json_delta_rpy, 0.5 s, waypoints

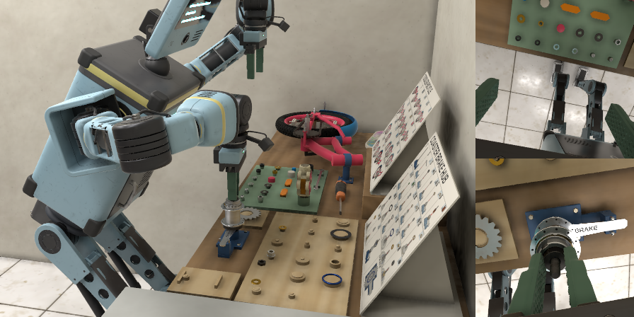R 393 -196 128, 0 1 -100, 8 -100 -1, 20. L 354 213 354, 0 0 -100, 0 -100 0, 110. Base. Camera 715 -1389 627, -24 92 -32, 97 25 -1

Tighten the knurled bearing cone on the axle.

{"right": {"position": {"x": -0.4, "y": 0.6, "z": 0.0}, "rotation": {"roll": 0.0, "pitch": 0.0, "yaw": -27.2}, "grip": 0.00}, "left": {"position": {"x": 0.0, "y": 0.1, "z": 0.0}}, "base": {"forward": -0.1, "left": -0.1, "turn_left": 0.0}}
